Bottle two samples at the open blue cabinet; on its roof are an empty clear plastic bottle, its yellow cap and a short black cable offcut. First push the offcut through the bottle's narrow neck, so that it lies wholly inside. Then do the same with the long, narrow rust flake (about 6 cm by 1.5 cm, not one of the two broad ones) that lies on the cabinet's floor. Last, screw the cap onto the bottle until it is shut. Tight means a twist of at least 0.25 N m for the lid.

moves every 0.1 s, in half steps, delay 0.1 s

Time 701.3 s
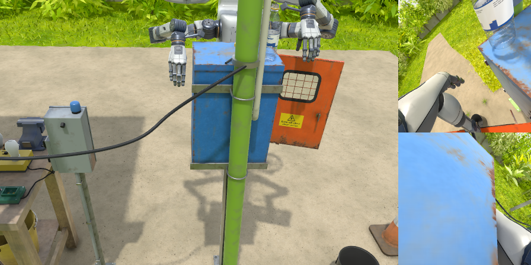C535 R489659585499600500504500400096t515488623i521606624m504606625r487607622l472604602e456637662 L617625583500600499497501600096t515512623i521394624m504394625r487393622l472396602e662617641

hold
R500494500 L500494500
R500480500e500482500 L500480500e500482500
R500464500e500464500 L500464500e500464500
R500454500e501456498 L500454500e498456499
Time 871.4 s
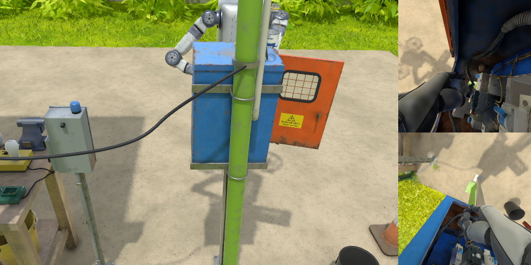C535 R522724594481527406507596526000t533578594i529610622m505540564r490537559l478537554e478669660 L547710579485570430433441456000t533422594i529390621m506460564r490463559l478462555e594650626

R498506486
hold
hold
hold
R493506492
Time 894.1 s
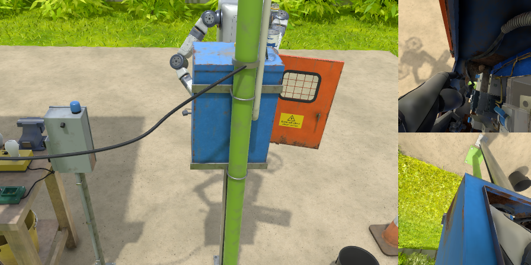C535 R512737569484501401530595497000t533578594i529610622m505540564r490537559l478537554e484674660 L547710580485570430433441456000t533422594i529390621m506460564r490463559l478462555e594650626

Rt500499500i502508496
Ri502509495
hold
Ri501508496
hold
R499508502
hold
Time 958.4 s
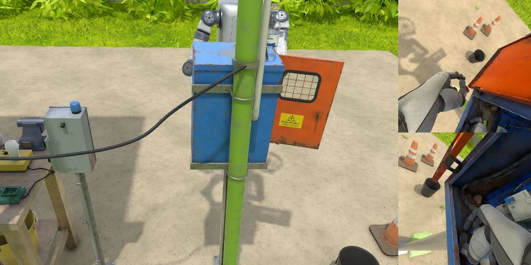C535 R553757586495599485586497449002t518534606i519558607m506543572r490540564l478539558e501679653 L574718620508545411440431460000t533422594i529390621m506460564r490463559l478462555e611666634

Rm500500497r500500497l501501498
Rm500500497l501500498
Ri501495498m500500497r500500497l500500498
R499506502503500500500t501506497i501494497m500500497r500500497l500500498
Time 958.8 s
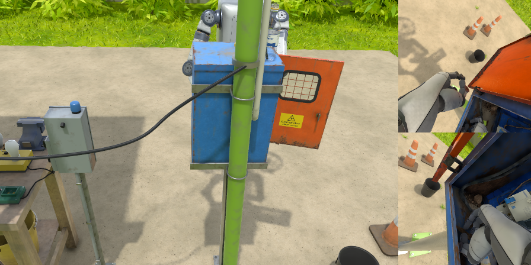C535 R553757586495599485586496449002t517534606i518558608m506543569r491540561l479540555e501679653 L574718620508545411440431460000t533422594i529390621m506460564r490463559l478462555e611666634

R498506503507498501500t501504498i501496498m500500497l500500498
R498506503510496500500t501504499i500497499m500501498r499501499l500501499
R498506503507496501500m500501501r499502500
Ri500499501r499502501l500500501
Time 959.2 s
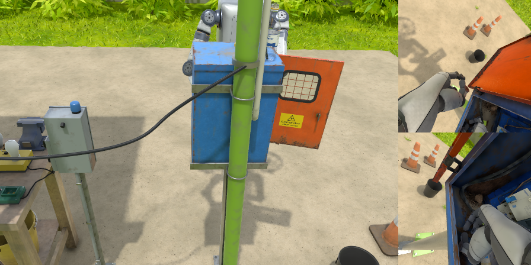C535 R553757587496599490586498450000t517536605i519554605m507544566r490540559l479540553e502678651 L574718620508545411440431460000t533422594i529390621m506460564r490463559l478462555e611666634

R500504503502500501500m500500502
Rr500500501
Rt501502499i500498500m500500501r500500501l500500501
Rt501502499
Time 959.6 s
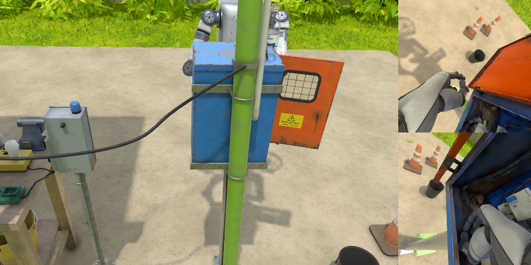C535 R553757587496599491586499450000t517537605i519553605m507544568r490541560l478540555e502678651 L574718620508545411440431460000t533422594i529390621m506460564r490463559l478462555e611666634

Ri500499501m500500501
hold
hold
Rt501503499
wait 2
R499502502501498498500i500499500l501500500
R499500502502496497500
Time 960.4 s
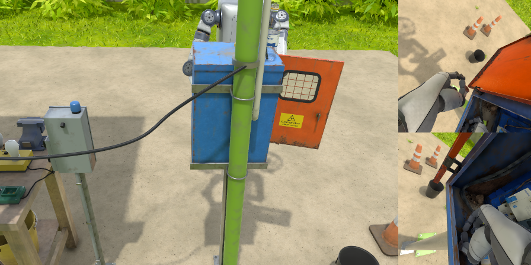C535 R553757587496600491587499450000t518538605i519552606m507544568r490541561l478540555e502678651 L574718620508545411440431460000t533422594i529390621m506460564r490463559l478462555e611666634

R500500503504492498500t500503499i500498500m500500499r500500499l501500499
R502500504505490497500t500504499m500500498r500500498l500500498
R503500505505490497500i500497500m500500497r500501497
R503500505505488497500m500500497l500501498
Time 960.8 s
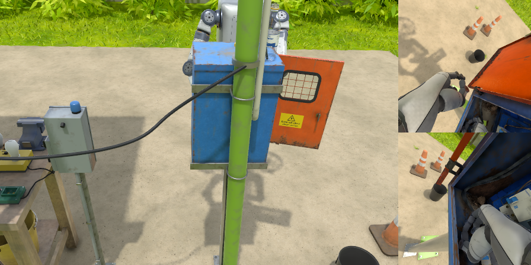C535 R553757588500600495590498457000t518539605i519551606m507544566r490542559l478540553e502678649 L574718620508545411440431460000t533422594i529390621m506460564r490463559l478462555e611666634

R502502507505488497500t500504499m500500497r500501498l500501498
R501502506504490495500m500501498r500501498
Ri501497499m500501498
hold
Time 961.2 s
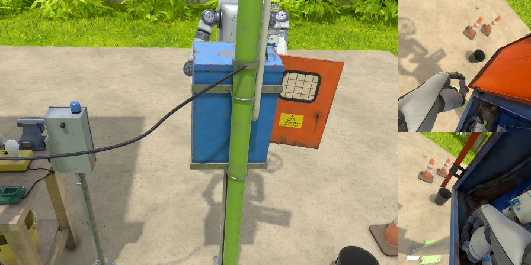C535 R554757589503600497593497462000t517540606i519551606m507545564r490543557l478541552e503677648 L574718620508545411440431460000t533422594i529390621m506460564r490463559l478462555e611666634

R502502501t501504498l500500499
Ri500497499
Rr500500499
R500496500t501501499i500501500m500500502r500499501l501500501
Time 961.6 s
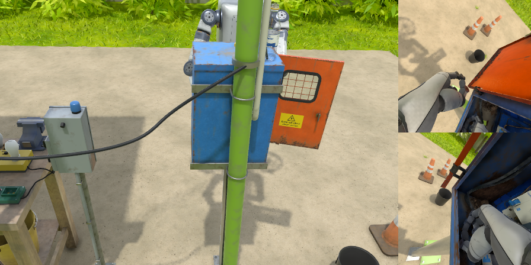C535 R554757589503600498593497462000t518540606i520551607m507545563r490543556l478541551e503677648 L574718620508545411440431460000t533422594i529390621m506460564r490463559l478462555e611666634

R500490500t500495500i498508501m500499507r500499502l501499503
Rt500490501i498513501m500500508r500497507l501498507
Rt500490501i498512501r500498508l500498505
Rt500493501m499501504
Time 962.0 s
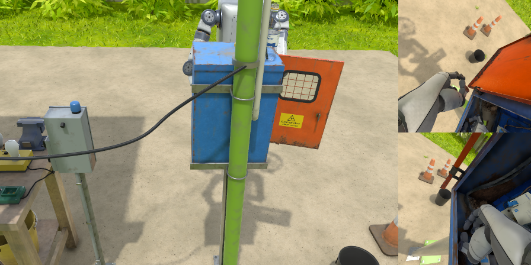C535 R554756589502600498593497462008t518531606i518563608m507545571r490540563l478539557e502677648 L574718620508545411440431460000t533422594i529390621m506460564r490463559l478462555e611666634

Rr500501503l500500502
R500498500500498500500r500500502
R501500498497490500500m500499501
R502500494493482502500l501500502
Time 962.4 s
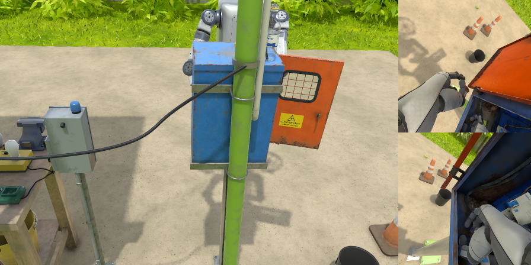C535 R554756589502600497594497465011t518529607i518565608m506545572r490540566l478539558e502677647 L574718620508545411440431460000t533422594i529390621m506460564r490463559l478462555e611666634

R503500492490480503500m500499501
R504502495492480501500m500500501
R502506497494486501500m500500501
R501506498
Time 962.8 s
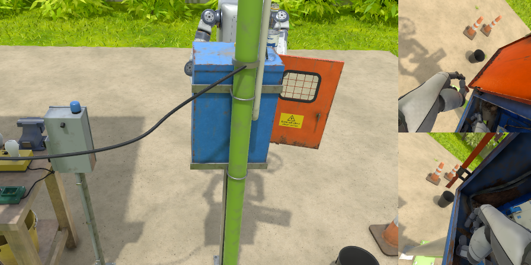C535 R555756588502600491598496479010t518529607i518565608m506544574r490540566l479539560e505676645 L574718620508545411440431460000t533422594i529390621m506460564r490463559l478462555e611666634

R500506500
R500508500
hold
hold
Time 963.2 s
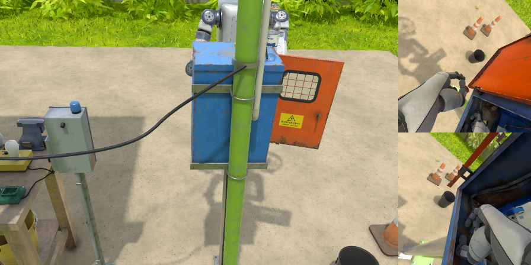C535 R555757587502600491598496479010t518529606i518565608m506544574r490540566l479539560e506676645 L574718620508545411440431460000t533422594i529390621m506460564r490463559l478462555e611666634

hold
Rt500505501i501495500
hold
Ri500495500
Ri500495500
Ri500495500
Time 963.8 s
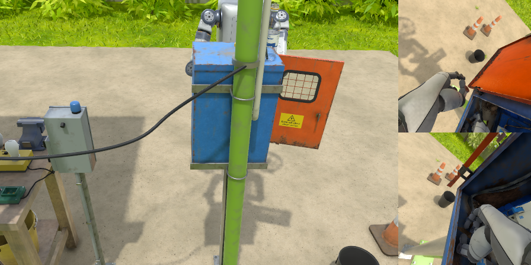C535 R554757587502600491598496479004t518533606i518560608m506544574r490540566l479539560e505676645 L574718620508545411440431460000t533422594i529390621m506460564r490463559l478462555e611666634

Rt500499500i501495500
Rt500496500
Rt500501499i500498499r500500499l500500499
R498506503t500503499m500500497r500500497l500500497
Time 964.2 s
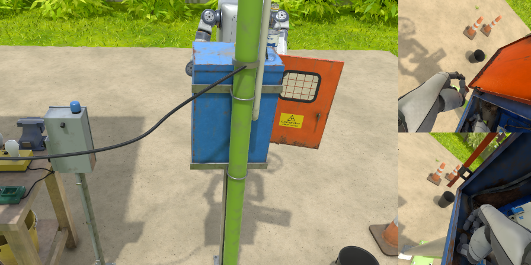C535 R555757587502600491598496479004t518532606i519556608m506544574r490540566l479539560e506676645 L574718620508545411440431460000t533422594i529390621m506460564r490463559l478462555e611666634

R498506503502500501500t500505499i500499499
Rt500503499m500500497r500500497
Rm500500497r500500497l500500498
Ri500497499m500500497r500500497l501501498
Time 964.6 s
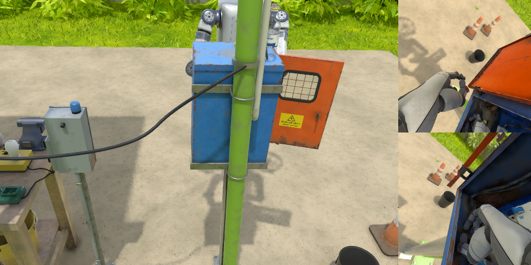C535 R555757587502600492598496479002t518534606i519558608m506544570r490540562l479539556e506676645 L574718620508545411440431460000t533422594i529390621m506460564r490463559l478462555e611666634

hold
Rm500500497r500501498l500501498
R500506503500504500500
R499504504503510500500
R498504506503514500500r499501499
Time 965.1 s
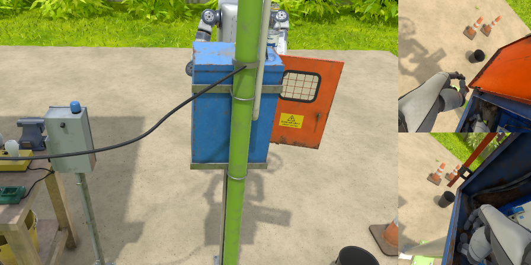C535 R555757587502600491597496477002t517534606i518558608m506544566r490541560l478541554e505677646 L574718620508545411440431460000t533422594i529390621m506460564r490463559l478462555e611666634

R499506507504516498500
R498504509504516498500
R497504510504516501500
R497504508503516500500t501502500i501497499e487500507
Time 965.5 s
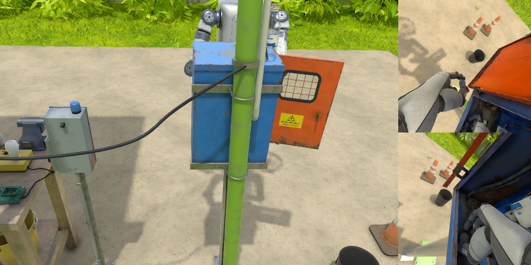C535 R555757589502600494594496466000t517535605i519556607m506544566r490541559l478541554e503678648 L574718620508545411440431460000t533422594i529390621m506460564r490463559l478462555e611666634

R498502506504516498500
R498502503504512498500i500498500
R499502502501506498500t500501500
hold
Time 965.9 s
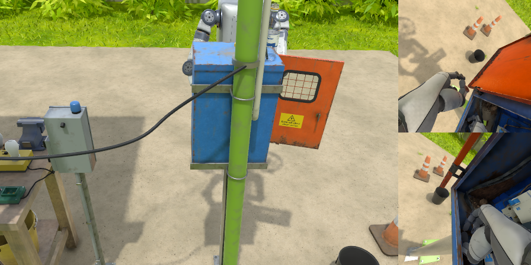C535 R554757590503600496590496457000t518536605i519554606m506544566r490541559l478541554e501677649 L574718620508545411440431460000t533422594i529390621m506460564r490463559l478462555e611666634

Rt500501500i500498501
Ri500498500
R499500502i500499500m500500501
R499496502t500499501i500504501m500500502r500500502l500500502
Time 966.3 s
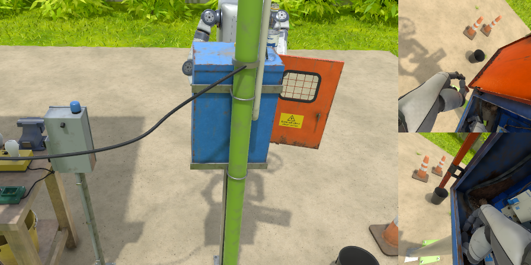C535 R554757590503600496590496456000t518537606i519552606m506544566r490541559l478541554e501677650 L574718620508545411440431460000t533422594i529390621m506460564r490463559l478462555e611666634

R500492500t500495501i499509501m500498504r501498503l501499504
Rt500494501i499510501m500500507r500499506l500500503
Rl500500502
Rm500501504l500500502
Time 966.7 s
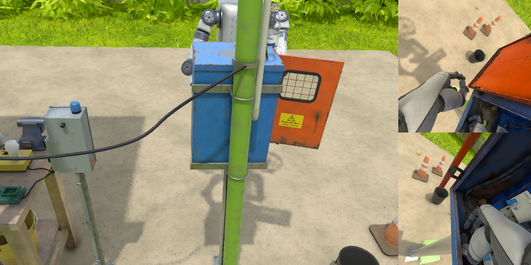C535 R554756590503600496590496456007t518531607i518563608m506543574r490540565l478540558e500677650 L574718620508545411440431460000t533422594i529390621m506460564r490463559l478462555e611666634

Rr500500502
Rr500500501
hold
R501500498498500503500l501499501
R499498494491502505500
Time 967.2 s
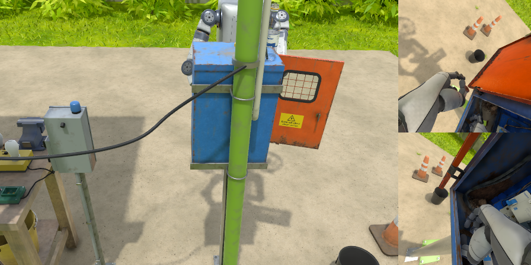C535 R554756589501600494590496456008t518531607i518563608m506543574r490540566l479539559e500677650 L574718620508545411440431460000t533422594i529390621m506460564r490463559l478462555e611666634

R497498490485502509500
R496500492484502510500
R499498492484502510500
R497500490484502510500
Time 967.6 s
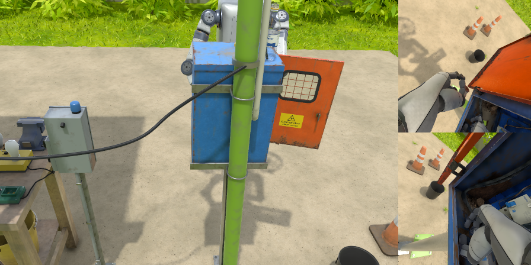C535 R553755587493598482589498455008t518531607i518563608m506543574r490540566l479539560e499678652 L574718620508545411440431460000t533422594i529390621m506460564r490463559l478462555e611666634

R499500492488502509500
R500500497
hold
hold
